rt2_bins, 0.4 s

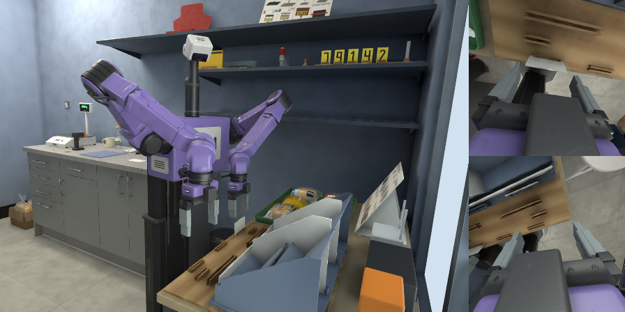R 432 -329 1030, 0 0 -100, 0 -100 0, 94. L 304 20 942, 5 1 -100, 18 -98 0, 94. Base. Camera 964 -866 1359, -61 78 -17, 78 62 3

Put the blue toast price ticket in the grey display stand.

0 128 128 128 128 128 128 0 128 128 106 127 126 128 0 128 128 128
